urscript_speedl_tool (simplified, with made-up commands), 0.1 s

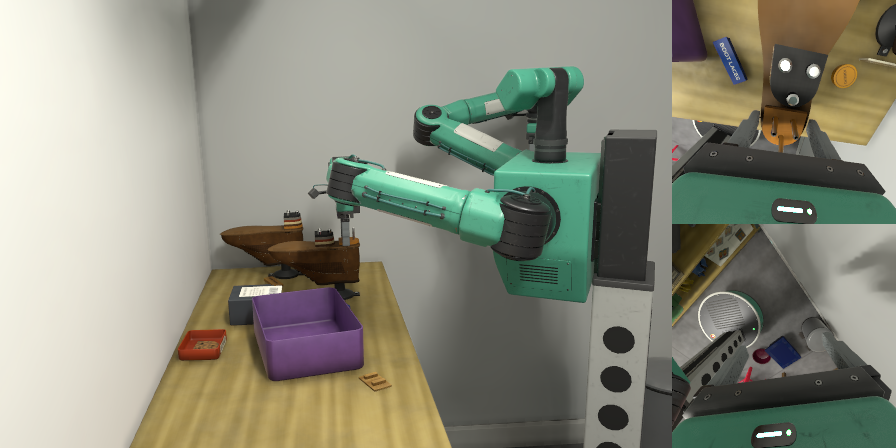R 624 328 2038, 0 100 0, 44 0 90, 110. L 9 509 1848, 0 100 0, -4 0 100, 70. Base. Camera 1469, -1 24 97, 100 4 0

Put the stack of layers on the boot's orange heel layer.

right: speedl(in_tool([0.000, 0.000, 0.000, 0.00, 0.00, 0.00]), a=5)
right: rq_move(0)
left: speedl(in_tool([0.093, 0.000, -0.023, 0.00, 0.00, 0.00]), a=5)
left: rq_move(93)
set_base([0.000, 0.000, 0.00])
